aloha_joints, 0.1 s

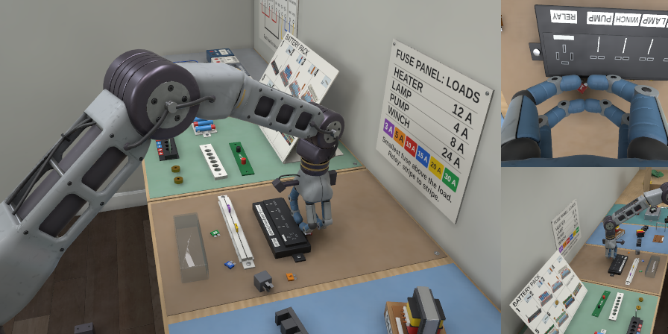R joints 38 46 74 1 61 -72, 836 -415 30, -1 2 -100, 84 54 1, 7, tips 19 -11 130, 18 11 130, -18 6 131, -18 -6 131. Torso joints 342. Base. Camera 13 -491 681, 83 21 -52, 24 -97 -1
[0.668, 0.806, 1.288, 0.016, 1.066, -1.248, 0.05, 0.019, -0.011, 0.130, 0.018, 0.011, 0.130, -0.018, 0.006, 0.131, -0.018, -0.006, 0.131, 0.342, 0.000, 0.000, 0.000]

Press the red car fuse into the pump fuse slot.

[0.671, 0.817, 1.268, 0.027, 1.101, -1.254, 0.03, 0.018, -0.010, 0.129, 0.018, 0.010, 0.129, -0.018, 0.001, 0.129, -0.018, -0.002, 0.129, 0.342, 0.000, 0.000, 0.000]
